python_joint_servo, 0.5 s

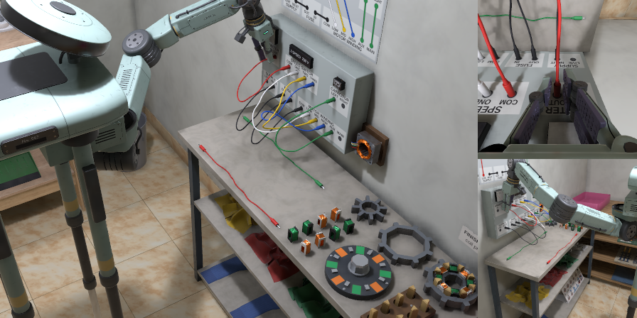R joints -57 110 70 76 -97 -96 -25, 827 144 286, 34 0 -94, -1 100 0, 18. Torso joints 610. Base. Camera -186 -1264 1223, 42 66 -62, 85 -53 1
arm.servo_j([-0.988, 1.924, 1.214, 1.331, -1.699, -1.670, -0.435])
arm.gripper.move(0.018)
torso.move(0.610)
base.move(0.000, 0.000, 0.000)

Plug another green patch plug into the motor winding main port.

arm.servo_j([-0.997, 1.949, 1.180, 1.346, -1.717, -1.702, -0.432])
arm.gripper.move(0.023)
